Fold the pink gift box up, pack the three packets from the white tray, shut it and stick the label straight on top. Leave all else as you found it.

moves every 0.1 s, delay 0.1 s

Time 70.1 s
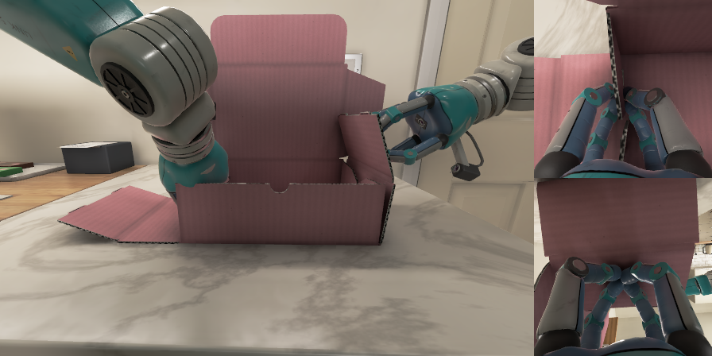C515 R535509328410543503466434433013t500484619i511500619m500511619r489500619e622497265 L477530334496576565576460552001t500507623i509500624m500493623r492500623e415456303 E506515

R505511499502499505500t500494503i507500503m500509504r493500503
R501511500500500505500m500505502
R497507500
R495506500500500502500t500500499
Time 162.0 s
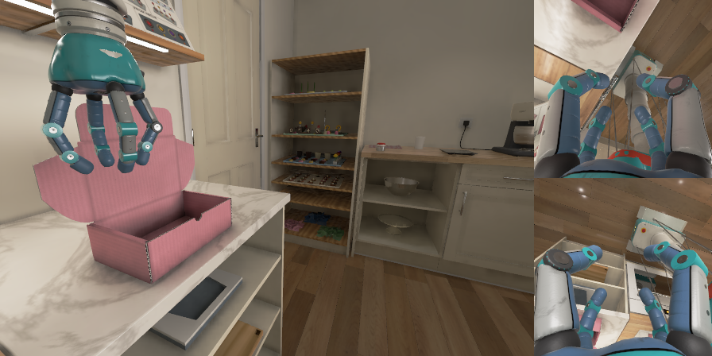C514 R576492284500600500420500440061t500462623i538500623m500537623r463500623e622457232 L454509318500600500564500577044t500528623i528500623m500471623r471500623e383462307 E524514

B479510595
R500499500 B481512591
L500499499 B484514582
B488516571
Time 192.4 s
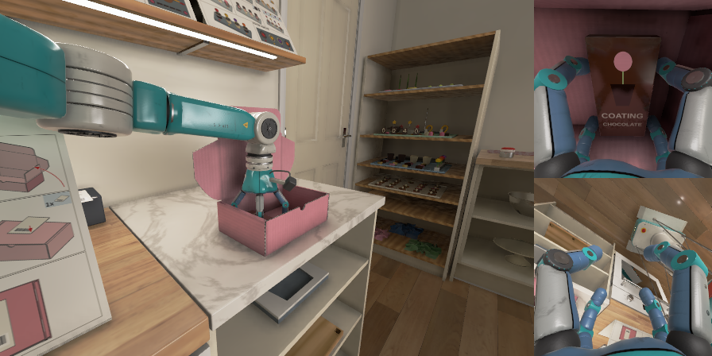C514 R576491284500600500420500440061t500462623i538500623m500537623r463500623e622457232 L497555374500600500502500400092t500553623i552500623m500447623r448500623e445491324 E524514

Li502500500m500499500
hold
hold
hold
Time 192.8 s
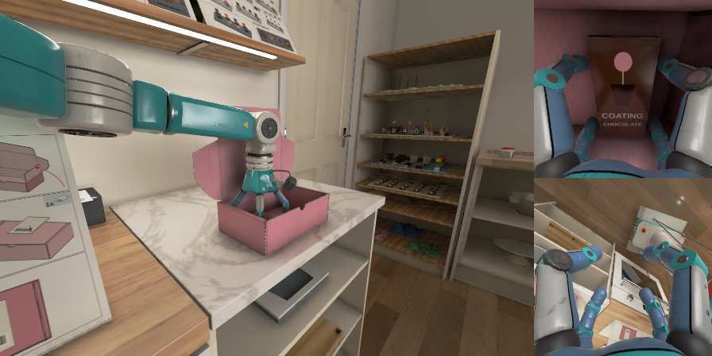C514 R576491284500600500420500440061t500462623i538500623m500537623r463500623e622457232 L497555374500600500502500400095t500554623i554500623m500446623r446500623e445491324 E524514

L500496499
L500481499
L500467500
L499474499
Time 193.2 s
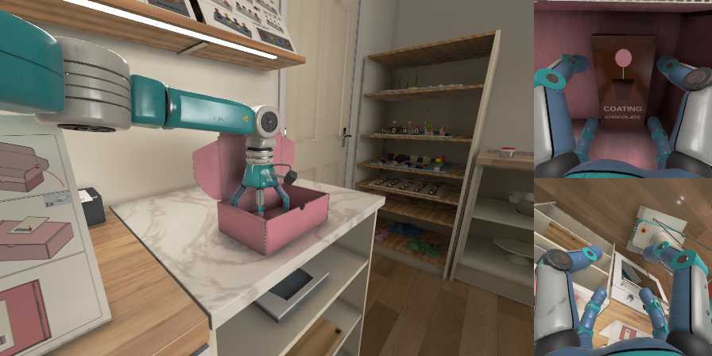C514 R576491284500600500420500440061t500462623i538500623m500537623r463500623e622457232 L497548374500600500502500400094t500554623i554500623m500446623r446500623e444487325 E524514

hold
hold
hold
L505476495
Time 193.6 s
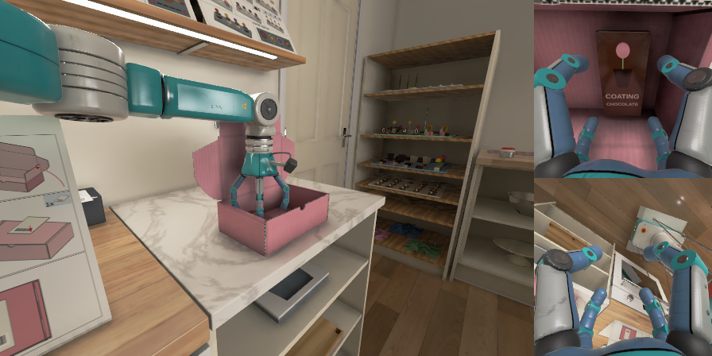C514 R576491284500600500420500440061t500462623i538500623m500537623r463500623e622457232 L497546374500600500502500400094t500554623i554500623m500446623r446500623e443487325 E524514

L508454490
L501448485500497500500
L490452481500494500500
L479454474500494500500
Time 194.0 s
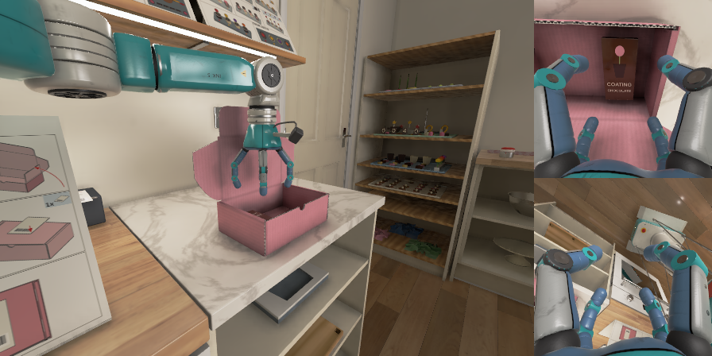C514 R576491284500600500420500440061t500462623i538500623m500537623r463500623e622457232 L498528369500600500505500400094t500554623i554500623m500446623r446500623e440479326 E524514

L472457467499494500500
L468461462499494500500
L466466462499493500500
L465474466499490500500
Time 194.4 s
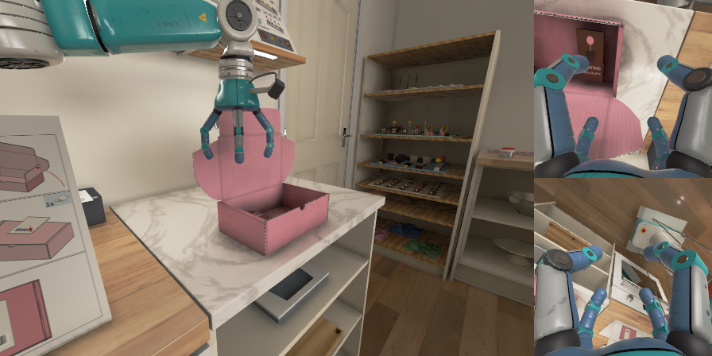C514 R576491284500600500420500440061t500462623i538500623m500537623r463500623e622457232 L483509353500600501516501401094t500554623i554500623m500446623r446500623e417469324 E524514

L463481472499487500500
L454486481499483500500
L444488490499480500500
L441490501499479500500
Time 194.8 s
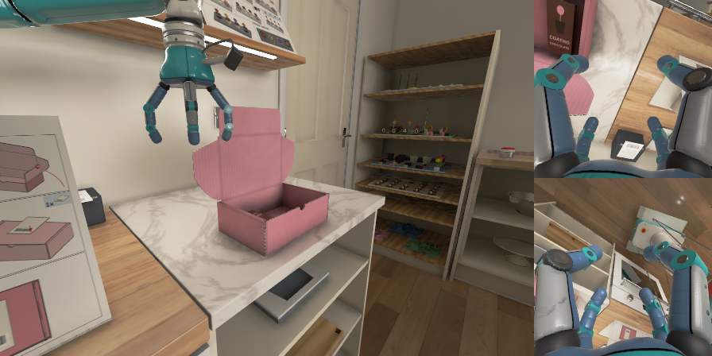C514 R576491284500600500420500440061t500462623i538500623m500537623r463500623e622457232 L466503345500600501536500407094t500554623i554500623m500446623r446500623e403465320 E524514

L444494510499480500500
L451501520500480501500
L457509527500480501500
L459517531500481500500
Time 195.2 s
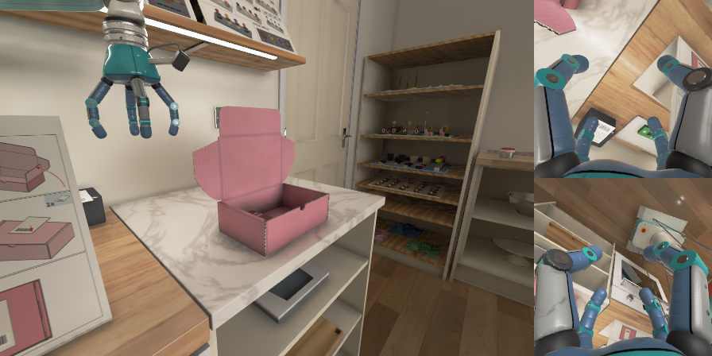C514 R576491284500600500420500440061t500462623i538500623m500537623r463500623e622457232 L441503353500600500566500425094t500554623i554500623m500446623r446500623e385463309 E524514

L459522531500481500500
L459524525500481501500
L458524519500481501500
L454525511501481500500
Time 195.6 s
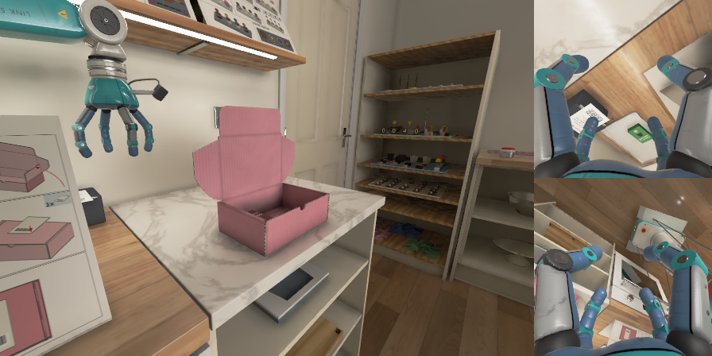C514 R576491284500600500420500440061t500462623i538500623m500537623r463500623e622457232 L423514365500600499585499447094t500554623i554500623m500446623r446500623e381466306 E524514

L450527503501482500500
L449525496501482500500
L451523490501482500500
L454519485500485501500
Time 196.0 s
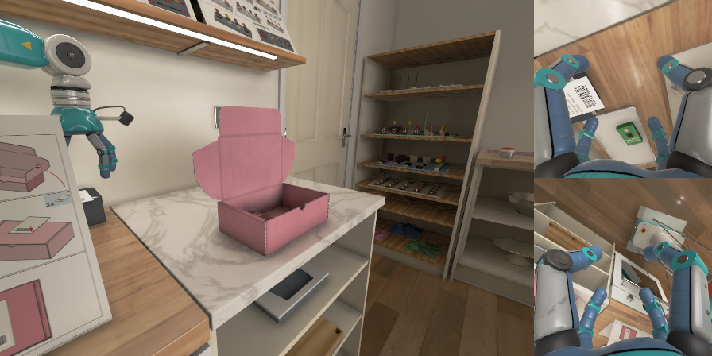C514 R576491284500600500420500440061t500462623i538500623m500537623r463500623e623457232 L404525365501600500595499470094t500554623i554500623m500446623r446500623e375467300 E524514

L457516482500488501500
L458514480500490500500
L457513477500490500500
L456511474500491500500
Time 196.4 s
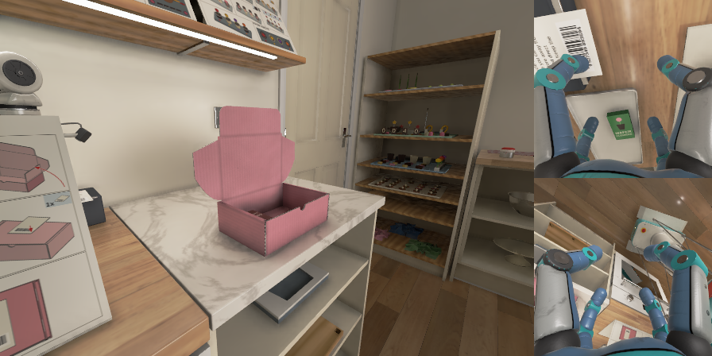C514 R576491284500600500420500440061t500462623i538500623m500537623r463500623e623457232 L385533357500600500599500488094t500554623i554500623m500446623r446500623e368463290 E524514

L455510471500491500500
L455509468500491500500
L455508464500491500500
L455505461500491500500
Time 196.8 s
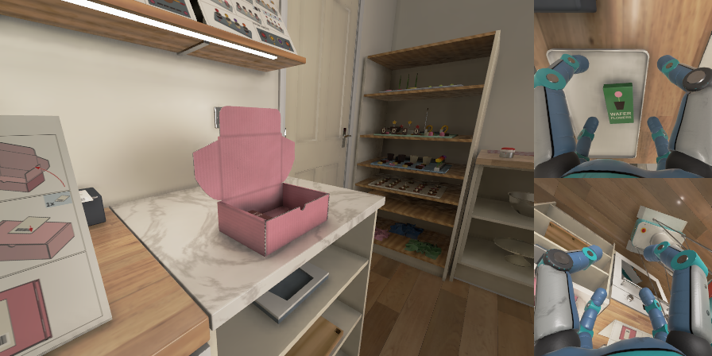C514 R576491284500600500420500440061t500462623i538500623m500537623r463500623e623457232 L362538342500600500600500504094t500554623i554500623m500446623r446500623e364452277 E524514

L458503461500492500500
L474501475500495500500
hold
hold
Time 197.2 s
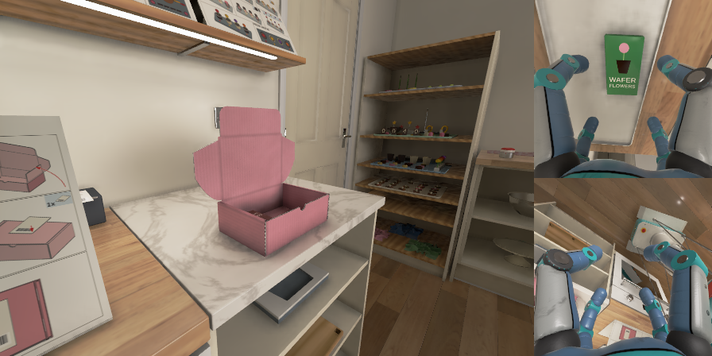C514 R576491284500600500420500440061t500462623i538500623m500537623r463500623e623457232 L351540332500600500599500512094t500554623i554500623m500446623r446500623e364447272 E524514

L500499500
L500502499t500498500i499500500m500502500r501500500
L500517500500503500500t500494500i493500500m500508500r507500500
L501533501500505500500t500499500i499500500m500501500r501500500
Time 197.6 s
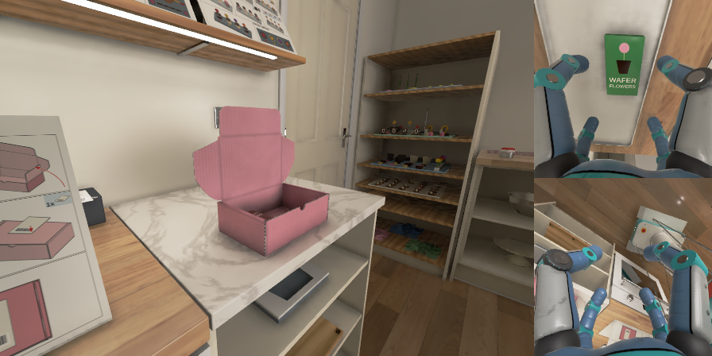C514 R576491284500600500420500440061t500462623i538500623m500537623r463500623e623457232 L351541332500600500599500511092t500553623i553500623m500447623r447500623e364447273 E524514

L500535501
L500528500t500502500i502500500m500498500r498500500
L500519499m500499500
L499512499
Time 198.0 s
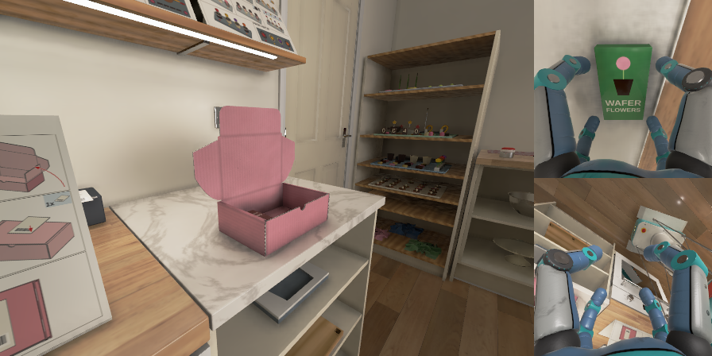C514 R576491284500600500420500440061t500462623i538500623m500537623r463500623e623457232 L351555332501600500600500507091t500552623i552500623m500448623r448500623e363455278 E524514

L499508500
L500506500
L501503499
L500500499
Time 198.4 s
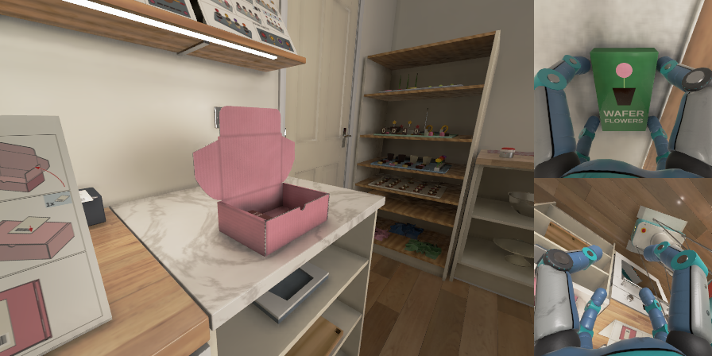C514 R576491284500600500420500440061t500462623i538500623m500537623r463500623e623457232 L351559333500600500600500507091t500552623i552500623m500448623r448500623e363458279 E524514

hold
hold
Lt500491500i492500500m500509500r508500500
Lt500488500i488500500m500512500r512500500
Lt500489500i488500500m500512500r512500500
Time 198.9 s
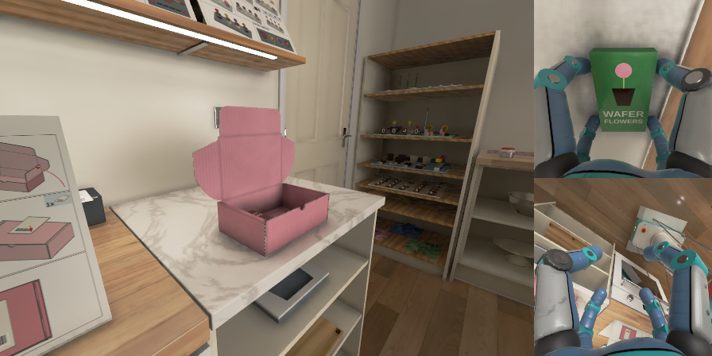C514 R576491284500600500420500440061t500462623i538500623m500537623r463500623e622457232 L351559332500600500600500507079t500546623i548500623m500453623r452500623e363458279 E524514

Lt500502500i497500500m500503500r503500500
Lt500497499i489500499m500511499r511500499
Lt500490498i481500497m500519497r519500497
Lt500487498i479500496m500521496r522500496
Li481500497
hold
L500499500
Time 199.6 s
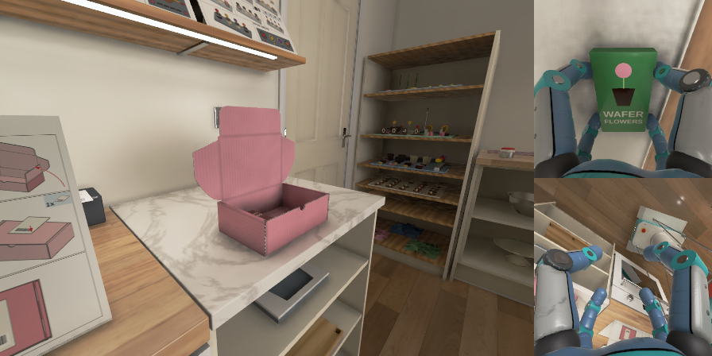C514 R576491284500600500420500440061t500462623i538500623m500537623r463500623e623457232 L351559332500600500600500507076t500545623i544500623m500456623r454500623e363458279 E524514

hold
L501488500500501500500
L503469502500502500500
L514461509500504500500
L532467520500506500500
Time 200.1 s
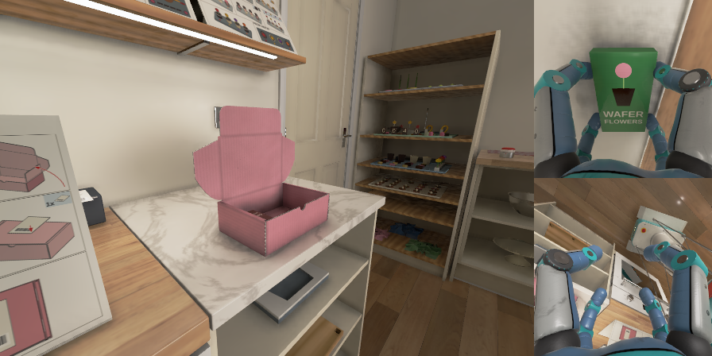C514 R576491284500600500420500440061t500462623i538500623m500537623r463500623e623457232 L352553333500600500600500506076t500545623i544500623m500456623r455500623e364454277 E524514

L542475529500507500500
L543479531500508500500
L542479531500508500500i482501497m499519497r520501497
L543480530500508500500i482501497m499519497r520501497
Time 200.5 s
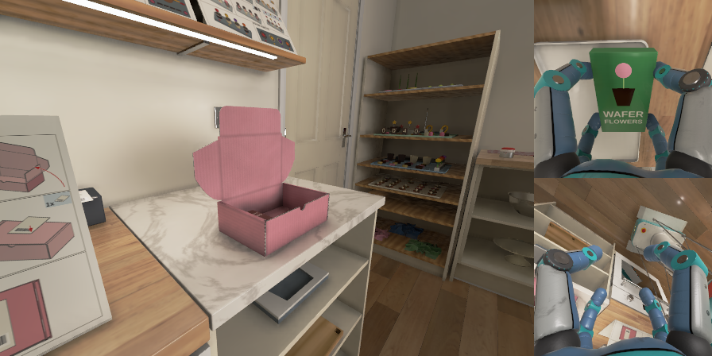C514 R576491284500600500420500440061t500462623i538500623m500537623r463500623e622457232 L370540346500600500600500493076t500545623i544500623m500456623r455500623e365456281 E524514

L543482530500508499500i482501497m499519496r520501497
L542482530500509499500i482502497m499519496r520502497e511516526
L542481527500509500500i482502497m499519496r520502497e514512526
L541479523500510500500i482502497m499519497r520502497
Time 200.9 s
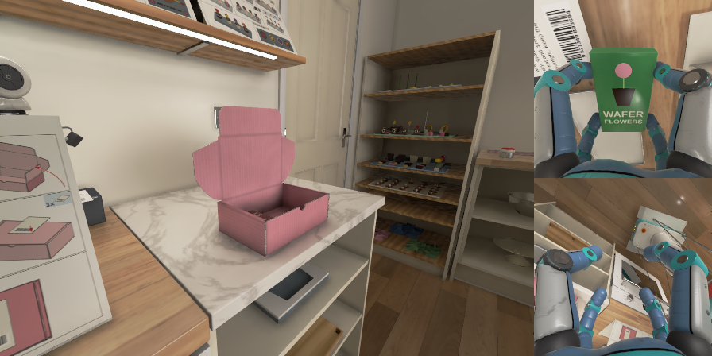C514 R576491284500600500420500440061t500462623i538500623m500537623r463500623e623457232 L387533357500600500598500482076t500545623i544500623m500456623r455500623e368462289 E524514

L542478517500512500500i482502497m499519497r520502497
L546475512501515500500i482502497m499519497r520502497
L549473507501517500500i482502497m499519497r520502497
L550472501500518500500i482502497m499519497r520502497
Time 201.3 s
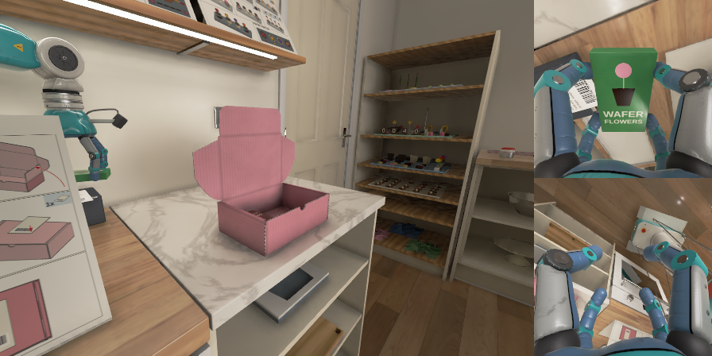C514 R576491284500600500420500440061t500462623i538500623m500537623r463500623e623457232 L409522366500600500592500461076t500545623i544500623m500456623r455500623e377466302 E524514

L549472494500519500500i482502497m498519496r520502497
L544474487500518500500i482502497m498519496r520502497
L541474479499518499500i482503497m498519496r520503497
L540474471499518499500i482503497m498519497r520503497
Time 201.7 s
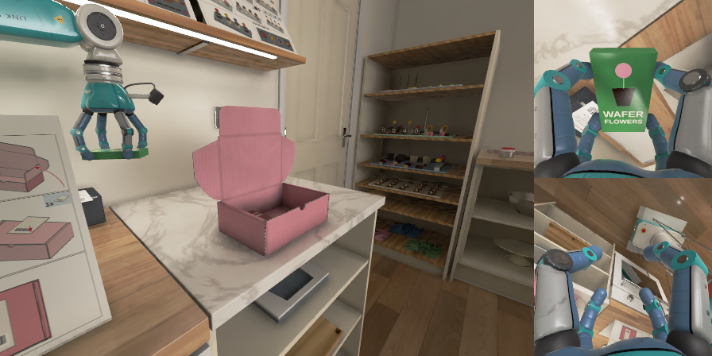C514 R576491284500600500420500440061t500462623i538500623m500537623r463500623e622457232 L427512363499600500580501440076t500545623i544500623m500456623r455500623e382466307 E524514

L540477468500518500500i482503497m498519497r520503497
L540482468500519500500i482503497m498519497r520503497
L543489473500519499500i482503497m498519497r520503497e518498513
L549497480499519499500i482503497m498519496r520503497e526500518
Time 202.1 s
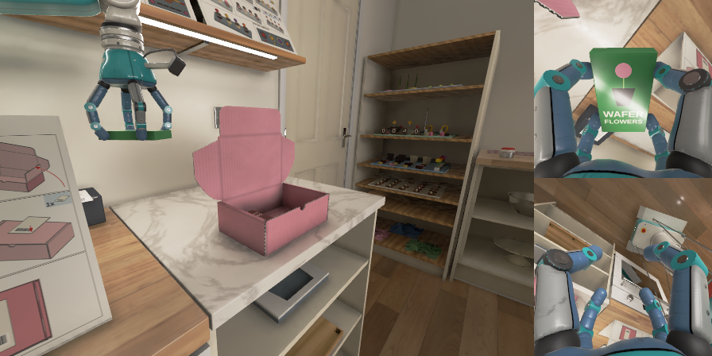C514 R576491284500600500420500440061t500462623i538500623m500537623r463500623e622457232 L447502349500600500556501417076t500545623i544500623m500456623r455500623e388463311 E524514

L554504489499520500500i482503497m498519496r520503497
L558507498500520500500i482503497m498519497r520503497
L554510508500519500500i482503497m498519497r520503497
L544512518500516500500i482503497m498519497r520503497
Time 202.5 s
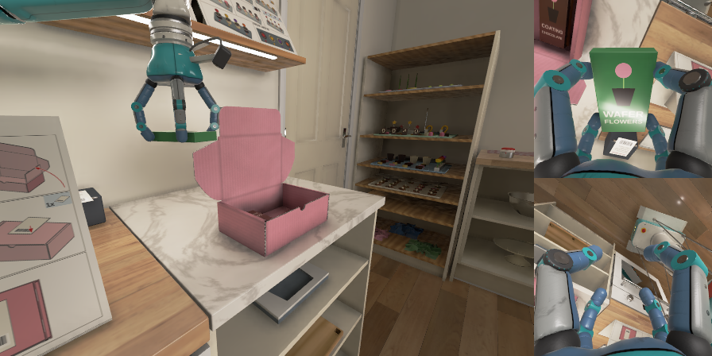C514 R576492284500600500420500440061t500462623i538500623m500537623r463500623e622457232 L468503345500600500533500406076t500545623i544500623m500456623r455500623e402466319 E524514

L537516527501513499500i482503498m498519497r520503497
L534522534501509499500i482503498m498519497r521503497
L533529537501507500500i483504497m498519497r521504497
L532535538501506500500i482504497m498519497r521504497
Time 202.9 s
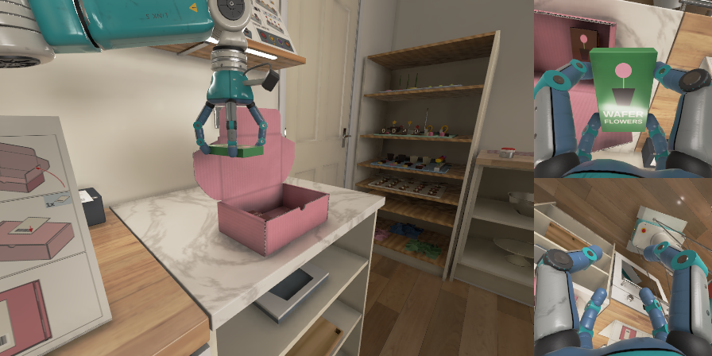C514 R576492284500600500420500440061t500462623i538500623m500537623r463500623e623457232 L488513358500600499512499401076t500545623i544500623m500456623r455500623e427472326 E524514

L526539533501506500500i482504497m498519497r521504497
L517541524501506499500i483504497m498518497r521504497
L506544517501504499500t500488499i483504497m498518497r521504497
L495547512501502500500i483504497m497518497r521504497
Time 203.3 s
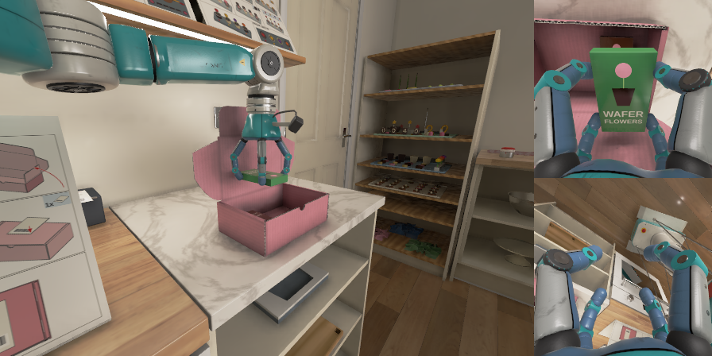C514 R576492284500600500420500440061t500462623i538500623m500537623r463500623e622457232 L498528370500600499503499400076t500545623i544500623m500456623r455500623e441478326 E524514

L492542508i483504497m497518497r521504497
L495529503i483504497m497518497r521504497
L499518499i483504497m497518497r521504496
L500515499i483504497m497518497r521504496
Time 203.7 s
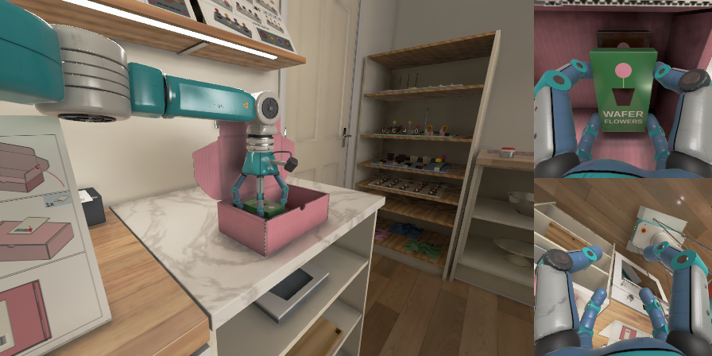C514 R576492284500600500420500440061t500462623i538500623m500537623r463500623e623457232 L497546374500600499501499400076t500545623i544500623m500456623r455500623e444487325 E524514

L499511499i483504497m497518497r521504496
L499505499i483504497m497518497r521504496
Li483504497m497518497r521504496
Li483504497m497518497r521504496
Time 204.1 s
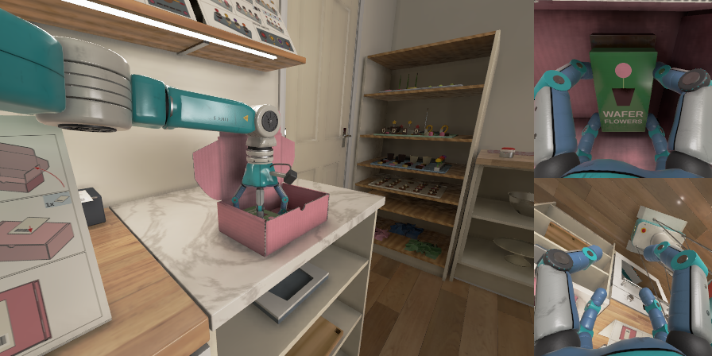C514 R576492284500600500420500440061t500462623i538500623m500537623r463500623e622457232 L497552374500600500501500400076t500545623i544500623m500456623r455500623e444490324 E524514

Li483504497m497518497r521504496
Lt500494499i491502499m499509499r511502499
L500498499t500500501i499500500m500500501r500500501
Lt500502500i501500500m500499500r499500500
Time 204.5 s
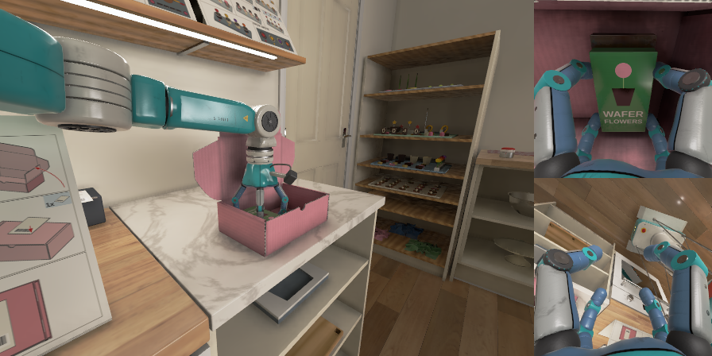C514 R576492284500600500420500440061t500462623i538500623m500537623r463500623e622457232 L497552374500600500501500400076t500545623i544500623m500456623r455500623e444490324 E524514

Lt500502500i502500500m500498500r498500500
Lt500503500i503500500m500497500r497500500
Lt500505500i506500500m500494500r495500500
Li506500500m500494500r495500500
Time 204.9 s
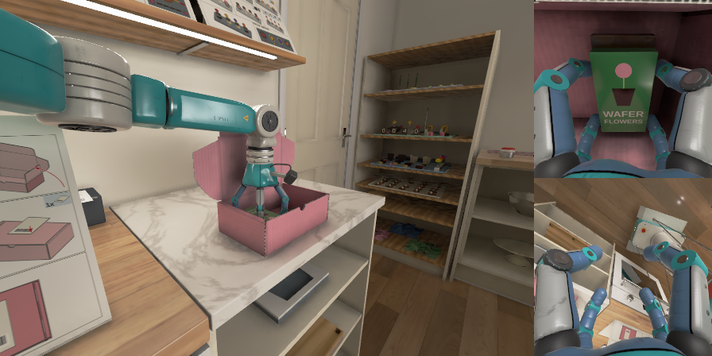C514 R576492284500600500420500440061t500462623i538500623m500537623r463500623e622457232 L497551374500600500501500400083t500549623i547500623m500453623r451500623e445490324 E524514

Lt500502500i504500500m500496500r498500500
Li501500500m500499500
hold
L499487499
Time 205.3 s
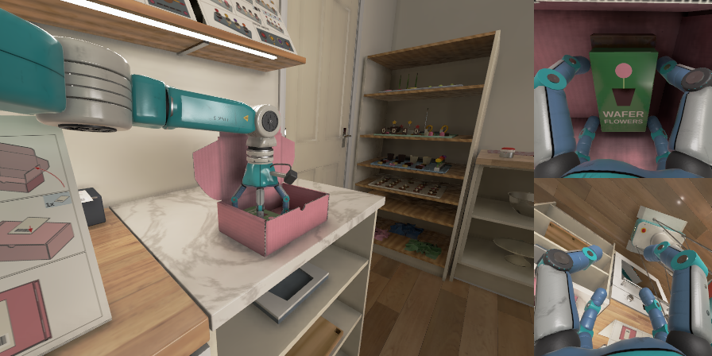C514 R576492284500600500420500440061t500462623i538500623m500537623r463500623e622457232 L497551374500600500501500400091t500552623i552500623m500448623r448500624e445490324 E524514

L499468500
L500465500
L500481499
hold
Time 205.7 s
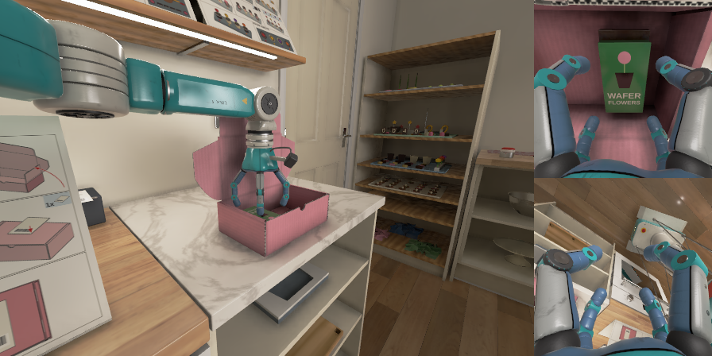C514 R576492284500600500420500440061t500462623i538500623m500537623r463500623e622457232 L497541374500600500501500400091t500552623i552500623m500448623r448500624e443484325 E524514

L499499499
hold
hold
hold
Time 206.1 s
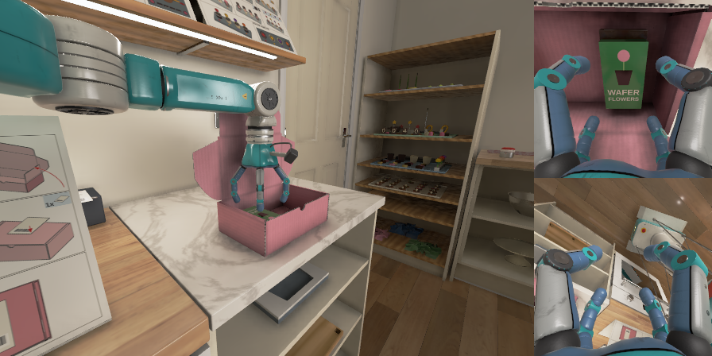C514 R576492284500600500420500440061t500462623i538500623m500537623r463500623e622457232 L497541374500600500501500400091t500552623i552500623m500448623r448500624e443484325 E524514

R495494503500497500500t500504500i496500500m500496500r504500500e496493503 L506475492500487500500t500495500i496500500m500504500r503500500
R491490507500494500500t500512500i488500500m500488500r512500500e492486505 L512452483500472500500t500488500i488500500m500511500r511500500
R493492504t500512500m500488500 L510448476500461499500i488500500m500511500r511500500
R498496500501498500500t500511500i488500500m500488500r512500500 L503458472500455500500t500493500i488500500m500512500r511500500
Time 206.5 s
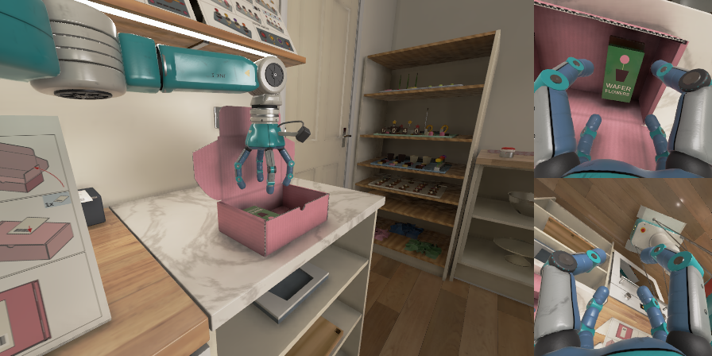C514 R574489286500600500423500436043t500472623i529500623m500529623r471500623e620453234 L500526368500600500537500407073t500543624i543500623m500456623r455500624e441477326 E524514

Rt500504499i495500499m500494499r505500499 L498463469499451500500t500492500i488500500m500512500r512500500
R500499499500500500500t500512495i484500493m500483493r516500493 L494467466499450500500t500488500i488500500m500512500r512500500
Rt500502499i497500499m500496499r503500499 L491470465499450500500t500487500i488500500m500513500r513500500
Rt500508497i489500496m500489495r511500496 L490473467500450500500t500487500i488500500m500512500r513500500
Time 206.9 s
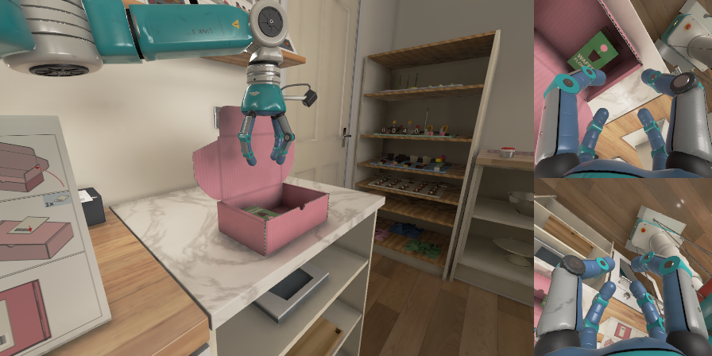C514 R574489286500600500424500435022t500482621i518500620m500517620r482500620e620453233 L498513355500600500586500448051t500532624i532500623m500468624r467500624e434472326 E524514

Rt500496503i505500504m500506504r495500504 L490475470499450500500t500493498i490500497m500510497r510500497
Rt500501500i499500500m500498500r501500500 L491476472499450500500t500496499i497500499m500504499r504500499e485482497
Rt500495502i506500503m500507503r494500503 L491478473499450500500t500494498i493500497m500508497r508500497e486478496
L491479473499451500500t500487495i484500493m500517493r517500493e485481495
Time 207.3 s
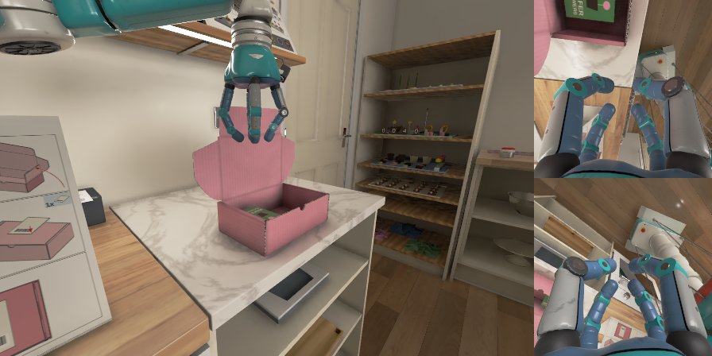C514 R574489286500600500424500435022t500481622i518500621m500517621r482500621e620453233 L494502341500600500595500530029t500522622i521500622m500479622r478500622e424464325 E524514

L490480474499450500500t500499500i499500500m500502500r502500500
Rt500499501 L489481475499450500500t500496499i493500498m500507498r507500498
L489482476499450500500t500507503i509500504m500490504r491500504
L488484477499450501500
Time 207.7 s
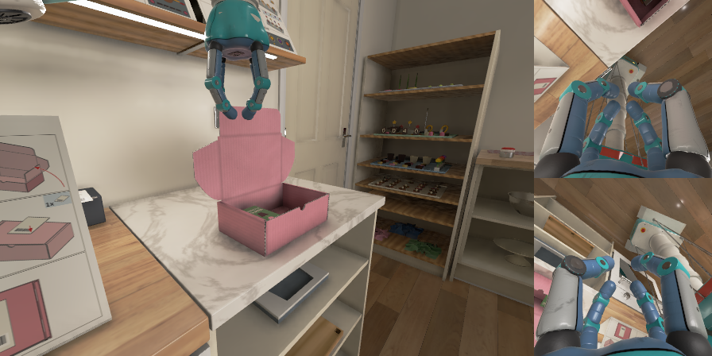C514 R574489286500600500424500435029t500478623i521500623m500521623r479500623e620453233 L489494330501600500549500587017t500517621i514500620m500486620r486500620e418457323 E524514

L488487478499450501500t500505502i507500503m500492503
L488489480500454500500
L492493487500472500500
L497497495499490500500
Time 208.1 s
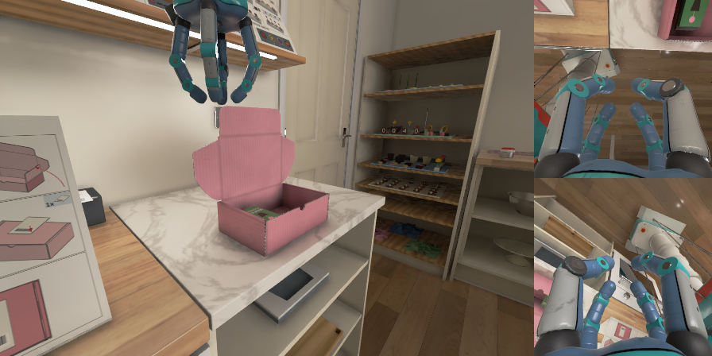C514 R574489286500600500424500435029t500478623i521500623m500521623r479500623e620453234 L484490323500600501489499599030t500522623i521500623m500479623r479500623e413452320 E524514

hold
hold
hold
B504500493
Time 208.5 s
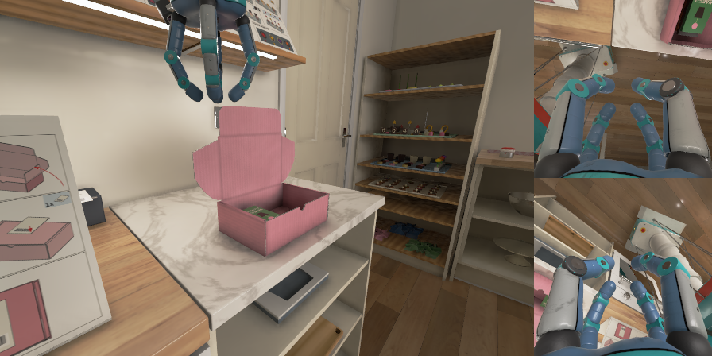C514 R574489286500600500424500435029t500478623i521500623m500521623r479500623e620453233 L484490323500600500487500599030t500522623i521500623m500479623r479500623e413452320 E524514

B510500481
B517499466
L502499501 B523498453
R502500500 B528497444
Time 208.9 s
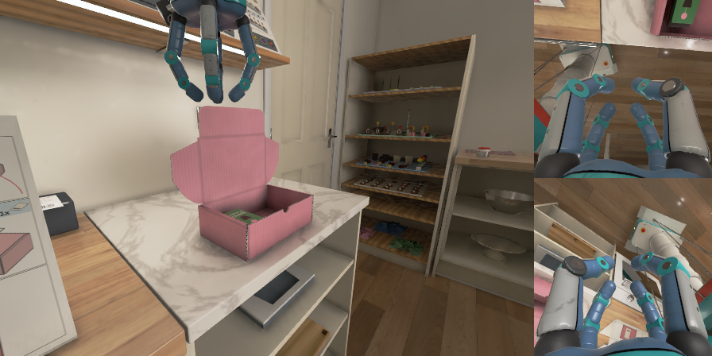C514 R574489286500600500424500435029t500478623i521500623m500521623r479500623e620453235 L484490323500600500488500599030t500522623i521500623m500479623r479500623e411452318 E524514

L501499500 B533495441
B536493442
B538491444
B538489447
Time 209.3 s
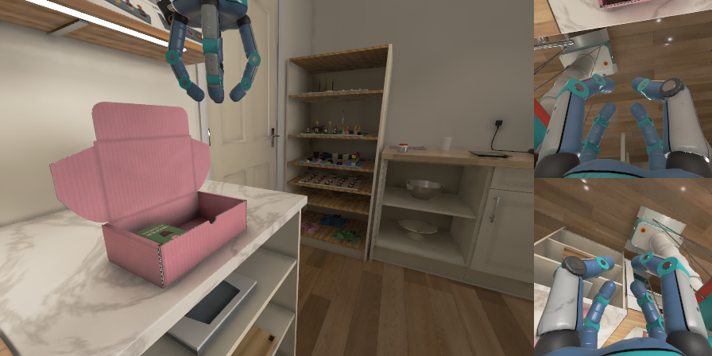C514 R574489286500600500424500435029t500478623i521500623m500521623r479500623e621453233 L485490323500600500488500599030t500522623i521500623m500479623r479500623e414452320 E524514

B536487452
B533485459
B529483467
B523482478
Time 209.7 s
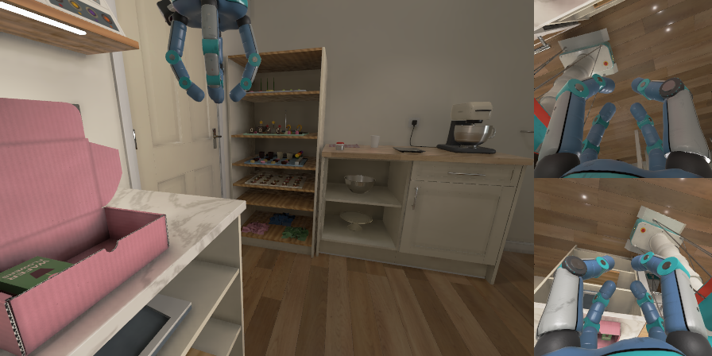C514 R574489286500600500424500435029t500478623i521500623m500521623r479500623e619453234 L485490323500600500488500599030t500522623i521500623m500479623r479500623e411452317 E524514

B517480490
B511479503
R498497497 B506478515
R497497498 L497498497 B510478516
